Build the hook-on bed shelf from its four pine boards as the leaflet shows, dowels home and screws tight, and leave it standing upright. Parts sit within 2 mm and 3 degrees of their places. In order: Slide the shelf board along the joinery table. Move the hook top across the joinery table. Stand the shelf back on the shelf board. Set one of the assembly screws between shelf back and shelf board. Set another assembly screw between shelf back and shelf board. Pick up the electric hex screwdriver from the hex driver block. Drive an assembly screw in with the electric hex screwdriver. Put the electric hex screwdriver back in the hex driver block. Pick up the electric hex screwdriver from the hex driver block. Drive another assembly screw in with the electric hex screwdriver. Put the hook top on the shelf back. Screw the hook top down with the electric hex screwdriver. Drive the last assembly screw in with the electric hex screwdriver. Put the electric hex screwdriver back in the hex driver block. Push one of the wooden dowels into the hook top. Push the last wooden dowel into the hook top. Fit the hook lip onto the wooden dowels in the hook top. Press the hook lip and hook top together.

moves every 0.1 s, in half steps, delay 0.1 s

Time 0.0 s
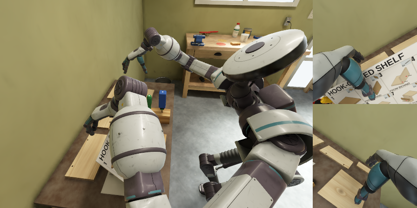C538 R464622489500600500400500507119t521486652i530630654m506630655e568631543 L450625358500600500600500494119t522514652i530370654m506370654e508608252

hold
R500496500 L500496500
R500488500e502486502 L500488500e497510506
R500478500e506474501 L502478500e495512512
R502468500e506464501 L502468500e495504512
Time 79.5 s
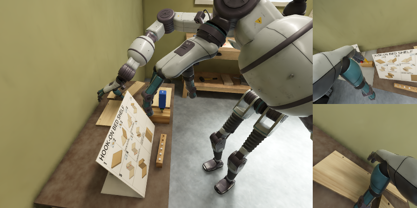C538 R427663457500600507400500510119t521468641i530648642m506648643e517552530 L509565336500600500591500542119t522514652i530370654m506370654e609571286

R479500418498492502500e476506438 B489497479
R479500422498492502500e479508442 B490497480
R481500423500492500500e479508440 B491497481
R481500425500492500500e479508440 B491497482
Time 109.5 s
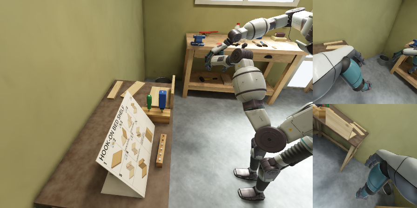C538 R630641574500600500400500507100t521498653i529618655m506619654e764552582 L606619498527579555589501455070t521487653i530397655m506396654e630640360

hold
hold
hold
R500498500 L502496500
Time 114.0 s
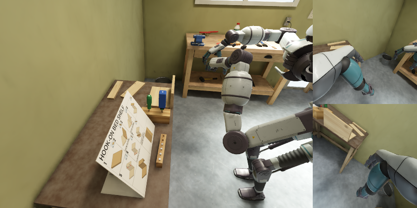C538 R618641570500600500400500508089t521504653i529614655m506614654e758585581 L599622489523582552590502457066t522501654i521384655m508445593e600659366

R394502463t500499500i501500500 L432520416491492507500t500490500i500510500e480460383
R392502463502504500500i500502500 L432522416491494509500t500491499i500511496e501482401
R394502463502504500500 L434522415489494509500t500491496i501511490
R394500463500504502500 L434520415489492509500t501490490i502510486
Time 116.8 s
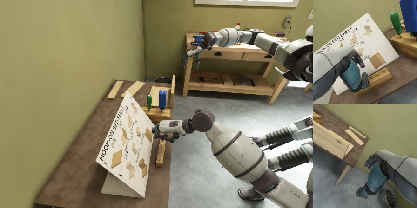C538 R573642555500600500401500514090t521503653i530613655m506613654e708591590 L507660372474597504595526484009t524463633i526421635m508446593e626643286

L500516502
L500506502
hold
hold
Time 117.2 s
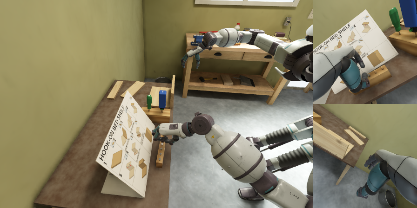C538 R573642555500600500401500514090t521503653i530613655m506613654e708591590 L507663372474596504595527484009t524463633i526421635m508446593e626644287

hold
hold
L500500502
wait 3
L500502500
L500506500
L502516500
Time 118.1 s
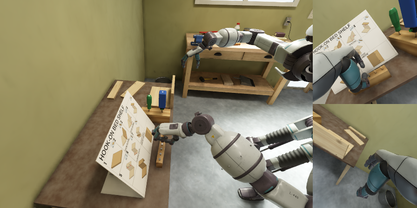C538 R573642555500600500401500514090t521503653i530613655m506613654e708591590 L507663373474596504595527484009t524463633i526421635m508446593e626644287

L502522498
L500524498
L500522500
L500518500
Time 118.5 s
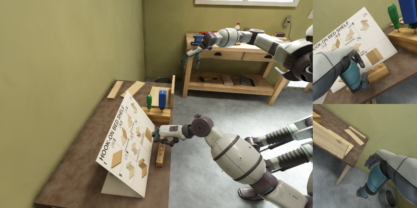C538 R573642555500600500401500514090t521503653i530613655m506613654e708591590 L508667372474596504595526484009t524463633i526421635m508446593e627646287

L500514500
L500510500
L500506500
hold
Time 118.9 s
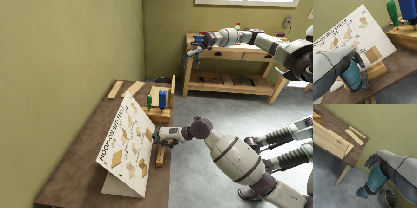C538 R573642555500600500401500514090t521503653i530613655m506613654e708591590 L508670373474596504595527484009t524463633i526421635m508446593e628647287

hold
Lt500496500i500503500
Lt500495500i501505500
hold
Lt500497500i501505500
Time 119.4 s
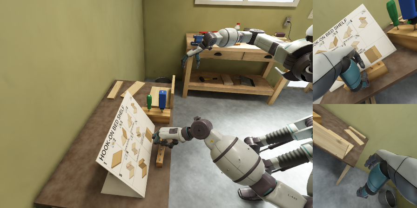C538 R573642555500600500401500514090t521503653i530613655m506613654e708591590 L508670373474596504595527484004t524459633i527424635m508446593e628647287

Lt500498500i500505500
Lt500498500i500505500
Lt500497500i500505500
Lt500496500i501505500
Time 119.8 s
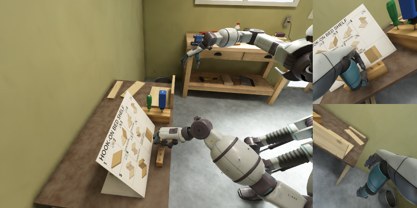C538 R573642555500600500401500514090t521503653i530613655m506613654e708591590 L508670373474596504595527484000t524457633i527430636m508446593e628647287

Lt500496500i500501500
Lt500500499i500501499
Lt500498498i500503498m500500497
Li501504498m500501496
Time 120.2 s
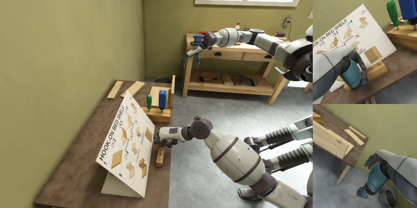C538 R573642555500600500401500514090t521503653i530613655m506613654e708591590 L508670373474596504595527484000t524455633i527431636m508446593e628647287

Lt501497499i501504498
Li501505498m500500496
Lt501497499m500500496
Lt501496499m500500496
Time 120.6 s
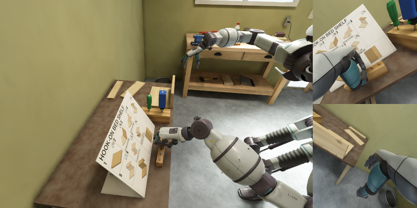C538 R573642555500600500401500514090t521503653i530613655m506613654e708591590 L508670373474596504595527484000t524454632i528432636m508446588e628647287

Li501506497m500500496
hold
Lt501495498i501507496m500500496
L500500500
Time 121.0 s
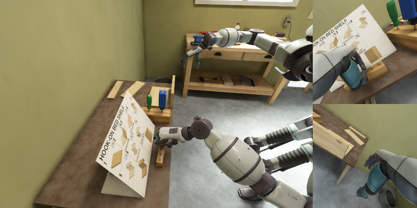C538 R573642555500600500401500514090t521503653i530613655m506613654e708591590 L508670373474596504595527484000t524454633i528432636m509446584e628647287

L500498500m500499497
L500490500
L500480500
L500474500m500499498e493484495
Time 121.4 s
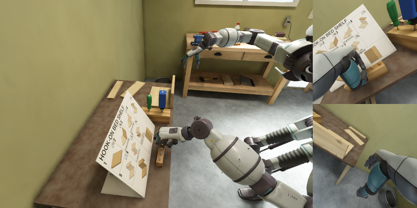C538 R573642555500600500401500514090t521503653i530613655m506613654e708591590 L508668373474596504595526484000t524454633i527432636m509445580e628647287

L500470500
L500468500
L500468500
L500470500
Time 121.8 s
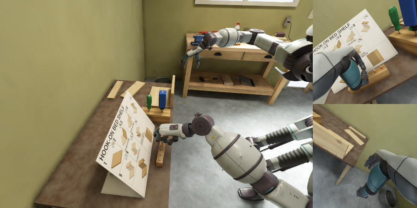C538 R573642555500600500401500514090t521503653i530613655m506613654e708591590 L508662373474596504595527484000t524454633i527432636m509444579e626644286

L500472500
L500480500
L500486500
hold
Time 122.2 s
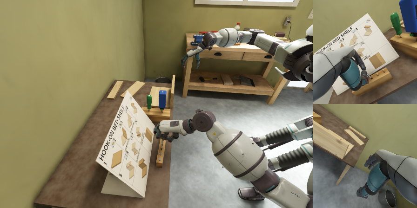C538 R573642555500600500401500514090t521503653i530613655m506613654e708591590 L508657372474596504595527484000t524454633i527432636m509444578e625642286

hold
L500500500
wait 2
L500490500
L500476504
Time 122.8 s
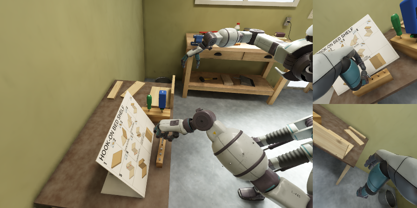C538 R573642555500600500401500514090t521503653i530613655m506613654e708591590 L508656373474596504595526484000t524454633i527432636m509444578e625642286

L512462519496506502500
L525454538491512507500
L542460561483518510500
L553472578479524512500e479490514
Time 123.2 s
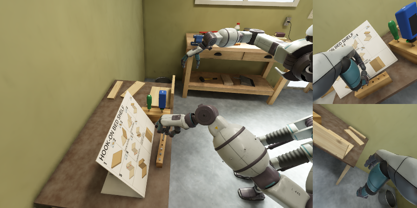C538 R573642555500600500401500514090t521503653i530613655m506613654e708591590 L511648378471596502593529478000t524454633i527432636m509444578e622640288

L558478585477526514500e479492516
L558482585477526512500
L558484585479528512500
L556488585479528514500
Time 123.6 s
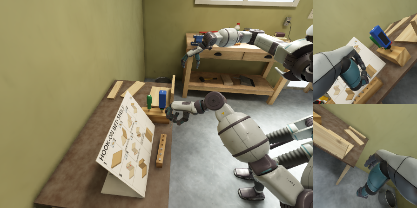C538 R573642555500600500401500514090t521503653i530613655m506613654e708591590 L523644395461592492584532456000t525454633i527432636m509444578e617639293

L554490584477526514500
L552490584479526514500e469498537
L549494582479526516500e471498537
L547498580479526516500e471502539
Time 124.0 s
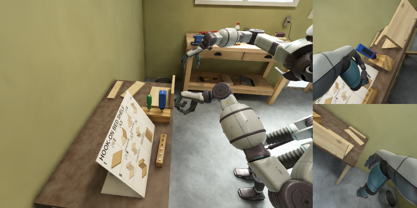C538 R573642555500600500401500514090t521503653i530613655m506613654e708591590 L533641413449585487569532435000t525454633i527432636m509444578e611640300

L545504580479526516500e472506543
L541504581479526516500e472504543
L541508581481528518500e476504544
L539510579481528518500e478506544
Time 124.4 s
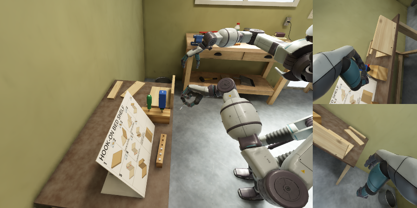C538 R573642555500600500401500514090t521503653i530613655m506613654e708591590 L541641428438577485554528421000t525454633i527432636m509444578e606640308

L535514577482526520500e480508544
L533518577482526520500e480506546
L531522578482526520500e482508546
L529524576484526520500e484508544
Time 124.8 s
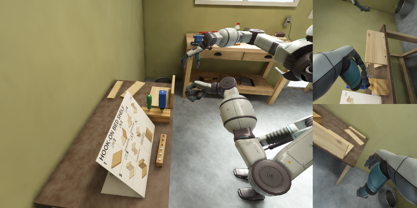C538 R573642555500600500401500514090t521503653i530613655m506613654e708591590 L548644445425565488534522409000t525454633i527432636m509444578e601642317

L527528576484526522500e486506543
L525530576484526522500e486506543
L523532574484526522500e488506543
L523536574484526522500e490508541
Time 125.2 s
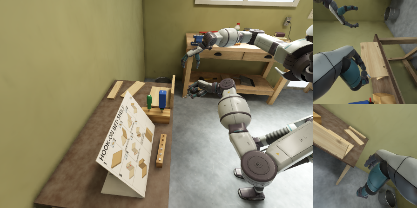C538 R573642555500600500401500514090t521503653i530613655m506613654e708591590 L554649463413550496511512401000t525454633i527432636m509444578e597644329

L521536574486526523500e490506541
L517540573486526523500e492506541
L517542573486526523500e492504541
L514542571486526523500
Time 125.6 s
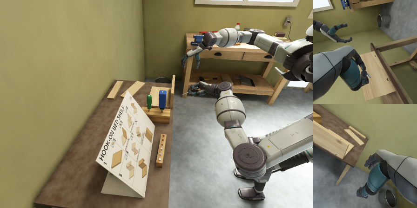C538 R573642555500600500401500514090t521503653i530613655m506613654e708591590 L557656478407536506494502400000t525454633i527432636m509444578e596645336

L512544571486524525500
L510546571486524525500
L508548572488526525500e494502543
L504548570488526523500i502508495e492498541
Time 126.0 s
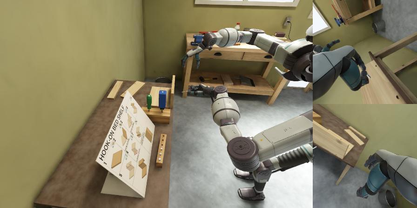C538 R573642555500600500401500514090t521503653i530613655m506613654e708591590 L560664494404520520478489403000t525454633i527432636m509444578e594647346

L494548565488522521500e494498541
L479548554491518517500e495500537
L465540535495512510500e498500524
L459530516
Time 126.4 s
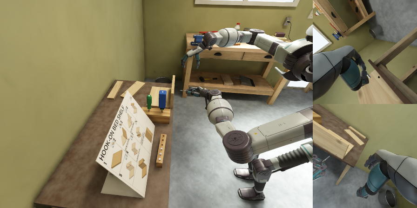C538 R573642555500600500401500514090t521503653i530613655m506613654e708591590 L558675509406506535465476409000t525454633i528432636m509444578e593648356

L466516505
L480510500
L490504499
hold
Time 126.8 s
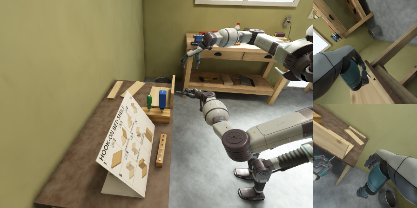C538 R573642555500600500401500514090t521503653i530613655m506613654e708591590 L552678511407505536464475410000t525454633i528432636m509444578e593648357

hold
hold
L494502499500498498500
L490504497497496494500
L486504497497494492500
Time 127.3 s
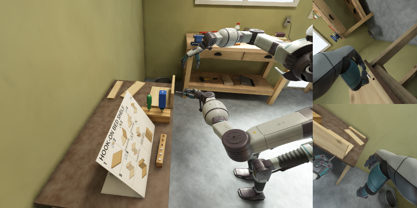C538 R573642555500600500401500514090t521503653i530613655m506613654e708591590 L551679511407506535464475410000t525454633i528432636m509444578e593648357

L486504497499492492500
L492502497499494494500
L498500498
hold
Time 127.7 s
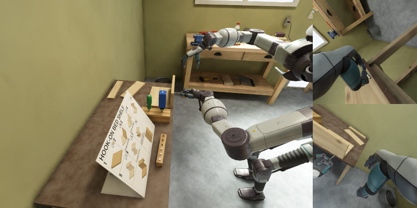C538 R573642555500600500401500514090t521503653i530613655m506613654e708591590 L549680510406511531467476409000t525454633i528432636m509444578e593646358

hold
L498500502
L496500502
L494500505500498500500
